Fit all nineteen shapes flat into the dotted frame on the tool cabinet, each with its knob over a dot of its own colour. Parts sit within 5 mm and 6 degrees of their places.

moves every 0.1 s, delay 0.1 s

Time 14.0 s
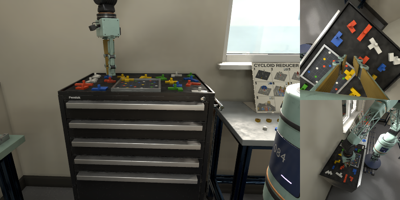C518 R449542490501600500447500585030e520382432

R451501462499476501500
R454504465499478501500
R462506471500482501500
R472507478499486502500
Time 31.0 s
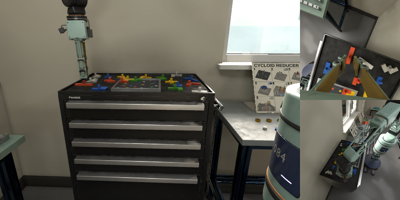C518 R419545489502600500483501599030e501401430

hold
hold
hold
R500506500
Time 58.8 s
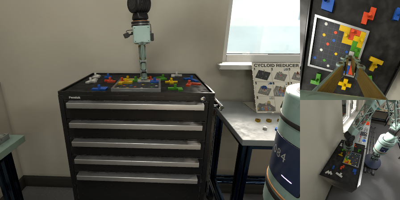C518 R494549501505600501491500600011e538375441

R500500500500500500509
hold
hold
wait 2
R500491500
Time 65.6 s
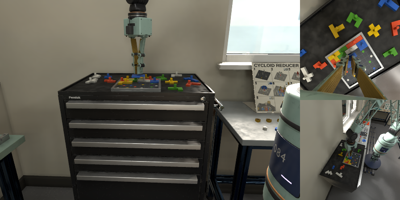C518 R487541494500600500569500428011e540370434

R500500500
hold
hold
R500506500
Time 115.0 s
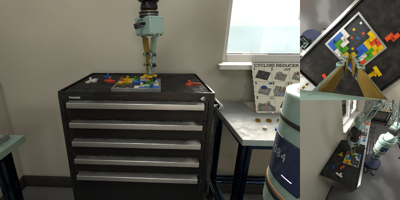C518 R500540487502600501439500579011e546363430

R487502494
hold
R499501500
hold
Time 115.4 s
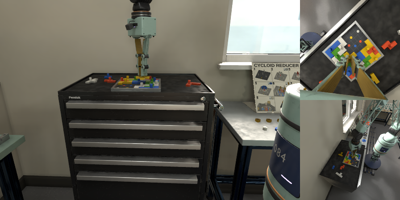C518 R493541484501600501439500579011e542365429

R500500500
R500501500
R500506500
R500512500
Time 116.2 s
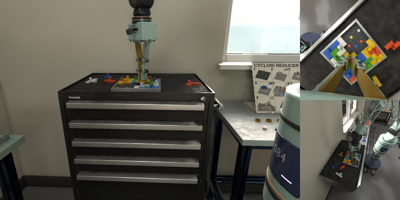C518 R493547484500600500439500579011e540368431

R502504501
hold
hold
R500500500
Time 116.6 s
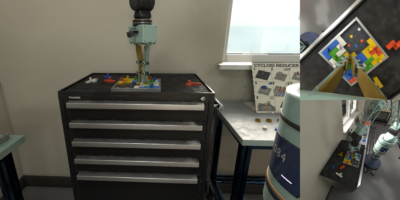C518 R493549484500600500439500579011e540369433

hold
hold
hold
R500500500500500500510
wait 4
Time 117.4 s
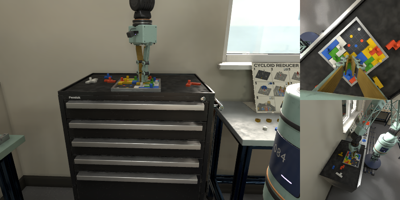C518 R493549484500600500439500579013e539369433

hold
hold
hold
R500491500
R499483500500501500508
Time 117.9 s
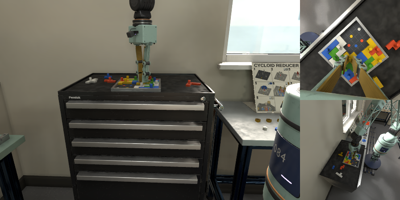C518 R493549484500600500439500579021e539369433

R493482503500505500500
R483489509500511500500
R469495517499520500500
R457496523500528500500
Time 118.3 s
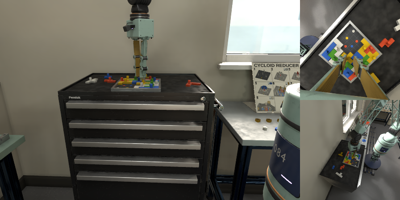C518 R489543486500600500448500585029e540367430

R447498528500534500500
R443500529500537500500
R442502530501538501500
R445504529501537501500
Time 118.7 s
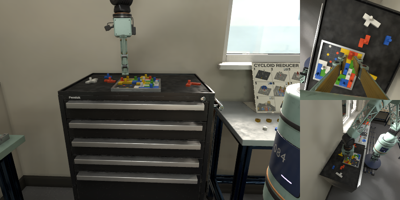C518 R467542498502600499495501600029e530377435

R453507525502531502500
R463509520502523502500
R477508512502515502500
R487505507502508503500
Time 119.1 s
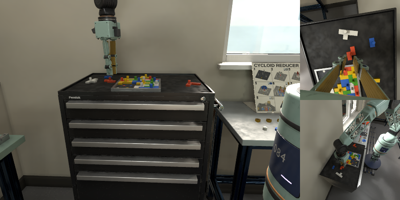C518 R449544507502600499536500593029e519391441

R495503503
R499500501501501502500
hold
hold
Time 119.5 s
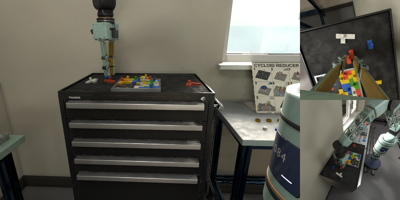C518 R447545508500600500540500591029e517394442

R500506500
R500513500
R500517500
R500513500
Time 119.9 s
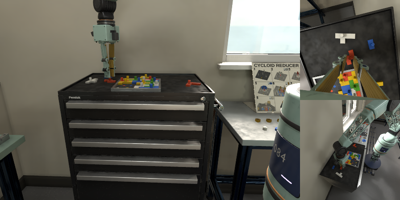C518 R447549508500600500540500592029e517395442

R500507500
hold
hold
R500499500500500500471
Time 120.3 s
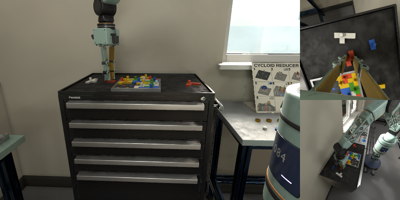C518 R447551508500600500540500592029e516397443

hold
hold
hold
hold
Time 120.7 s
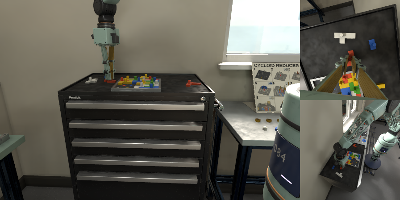C518 R447551508500600500540500592012e516396443

hold
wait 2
R500490500
R501479500500501500500
R504472496500505500500
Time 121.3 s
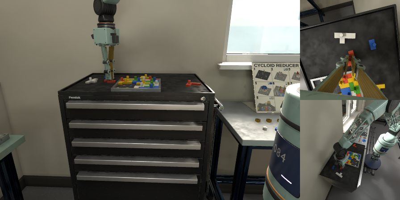C518 R447550509500600500540500592011e516396443

R508476492500510500500
R515484485500519499500
R522491479499527499500
R528497473499534499500
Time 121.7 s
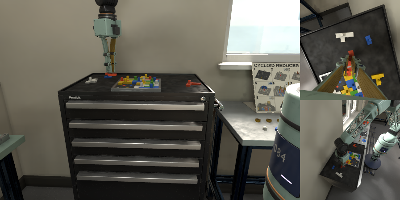C518 R450540505499600501554500584011e521387438

R531498471499537500500
R531499470499539499500
R531499470498539499500
R531500470498539498500
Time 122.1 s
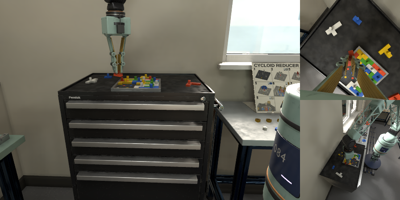C518 R463540494499600501589501546011e528376432

R531500470498539499500
R531500470498538499500
R528501473498535499500
R523503478498528498500
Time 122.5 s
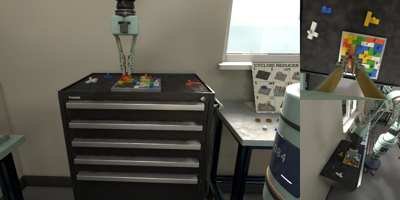C518 R475540481498600501600502491011e534368426

R517504484499522498500
R511504490499514498500
R506502494499507499500
R502501498
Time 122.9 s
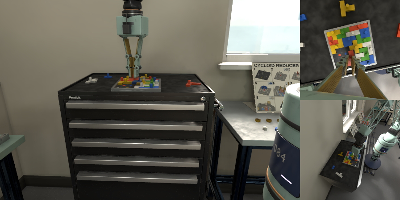C518 R483541474500600501591501458011e537364423

hold
R500500500500500500500
hold
R500501500
R499506500
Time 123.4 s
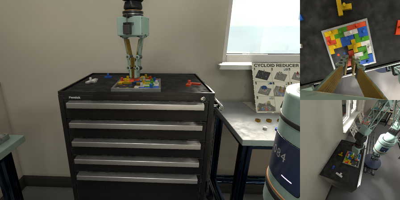C518 R484541473500600500590500456011e537364423

R499512500
R500515500
R501514500
R501510500
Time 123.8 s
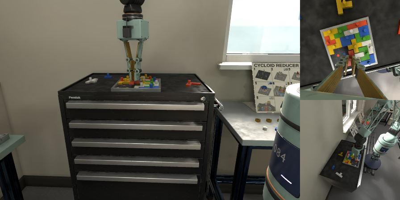C518 R484545473500600500590500457011e535366424

R501507500
R502504500
hold
R501501500
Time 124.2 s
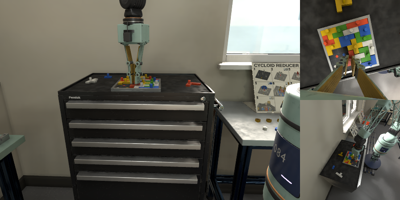C518 R484549473500600500590500457011e534368426

hold
hold
R500500500500501500510
hold
hold
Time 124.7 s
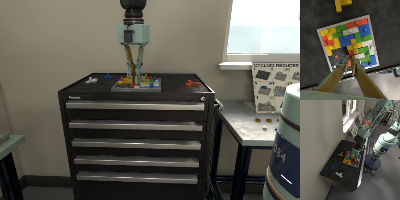C518 R484549473500600500590500456011e534368426

hold
hold
hold
R500491500
R500483501500500500508
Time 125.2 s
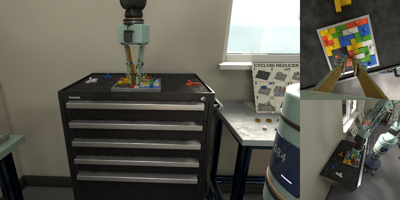C518 R484549473500600500590500456022e534368426

R502482507500502500500
R503490516500505500500
R505495531499511500500
R508496542499515500500
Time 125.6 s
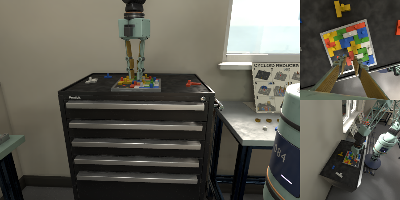C518 R485543476500600500588500453030e537365425

R511498552500518500500
R511500557501520500500
R512500559501522500500
R512501560501521499500
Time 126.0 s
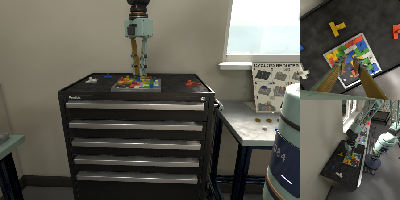C518 R489542496500600499574499432030e541370436

R512502559502520499500
R510503554502519500500
R508506544502516500500
R507508534503512500500
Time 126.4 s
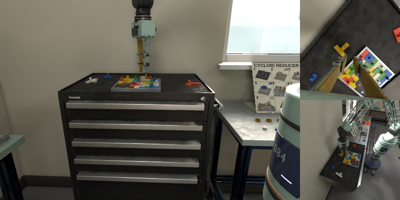C518 R494542520500600498551498414030e544379449

R504508521503507500500
R502504512503504500500
R500502504
hold
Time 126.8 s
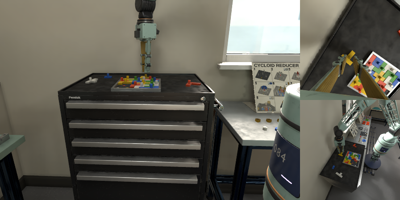C518 R496545530500600499539499408030e545384456

hold
hold
R500507500
R500513500
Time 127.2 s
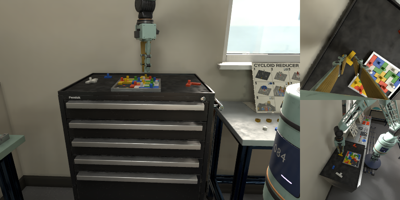C518 R496545530500600500539500408030e545384455

R500516500
R500513500
R501507500
hold
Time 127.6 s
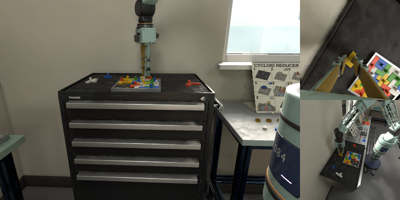C518 R496551530500600500539500408029e543387457

R500500500
R499500500500500500470
hold
R500500500
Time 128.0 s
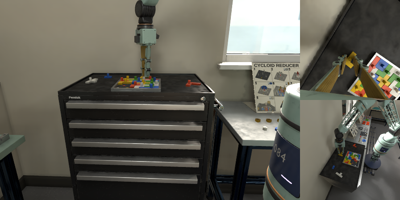C518 R496551531500600500539500408028e543387457

hold
hold
hold
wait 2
R500489500
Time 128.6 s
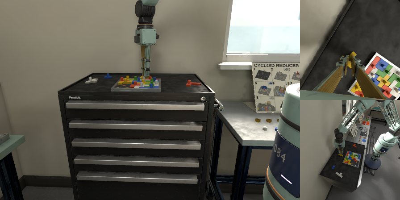C518 R496551531500600500539500408011e543387457

R500479499
R498472493500495500500
R495476485500489500500
R491485473499480500500
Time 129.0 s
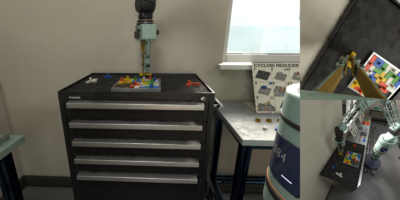C518 R495544530500600501541501409011e545383454

R488491463499471499500
R485497454499464499500
R483498448499461499500
R482500446499460500500
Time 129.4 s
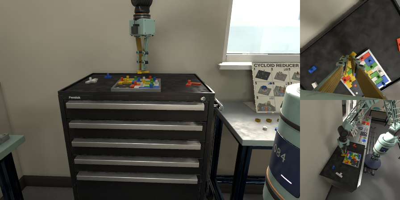C518 R491540515500600501573501432011e543376445

R482500446499460500500
R483500447498460500500
R483500447498460499500
R483501449498461499500
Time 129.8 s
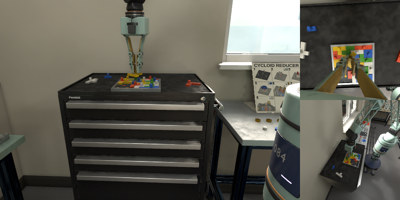C518 R483540493500600502599501484011e538369432

R484501452498463500500
R487502460498470500500
R490504470498477500500
R494504482498486500500
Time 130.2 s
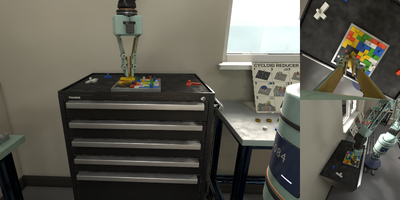C518 R477540473500600502593499536011e533365421

R497503491498493501500
R499501496498497501500
hold
hold
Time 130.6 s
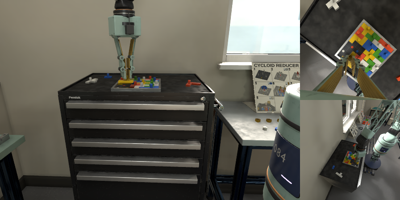C518 R475542468500600501587500549011e532365419

hold
R500507500
R500513500
R500516501
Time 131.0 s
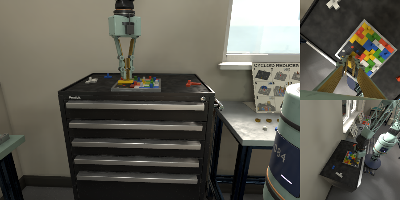C518 R475542468500600500587500549011e532366420

R500513500
R501509500
R501507499
R502504500
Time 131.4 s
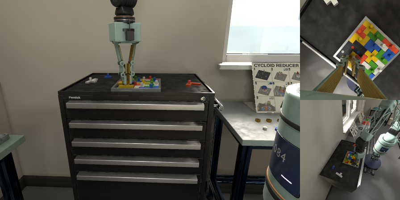C518 R475548468500600500587500549011e529369422

R502503500
hold
hold
hold
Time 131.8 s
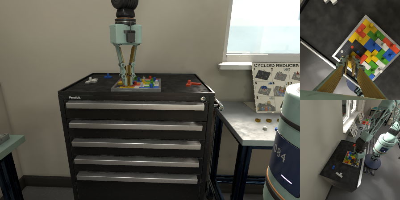C518 R476549468499600500587500549011e529369423

R500500500500500500510
R500500500500500500509
hold
hold
hold
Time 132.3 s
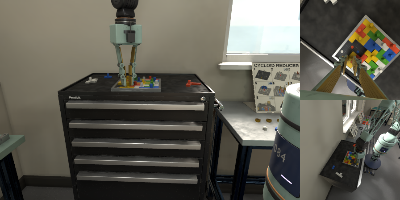C518 R476549468500600500587500549021e529369423

hold
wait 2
R500490500
R499482500500499500509
R494482503500497500500
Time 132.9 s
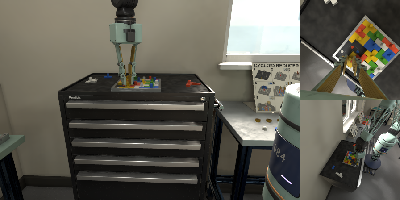C518 R476547468500600500587500549021e530369422

R487490509500494500500
R477495518500490499500
R467495524500485500500
R458498530500481500500
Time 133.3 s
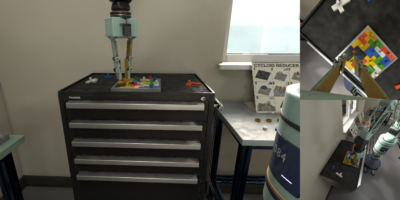C518 R469542473500600500581500558030e529368422

R454501533500479500500
R452501534500478501500
R453501534501478501500
R453501535501478502500
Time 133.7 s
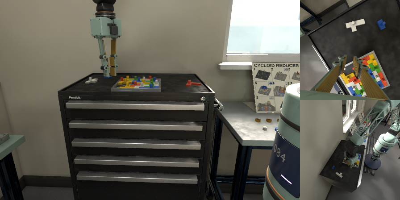C518 R450542486501600498560500580030e520380428

R452502534501479502500
R454503533502479502500
R457504530502480502500
R464507525502484503500
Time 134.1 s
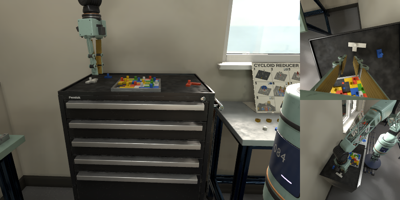C518 R431542500502600498532501595030e510396436

R473509520502488503500
R483508512502492502500
R490505507502496502500
R495503503
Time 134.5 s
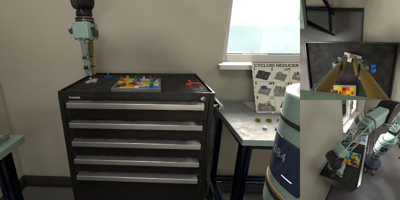C518 R421545507502600499517501599030e503409440

hold
hold
hold
R500507500
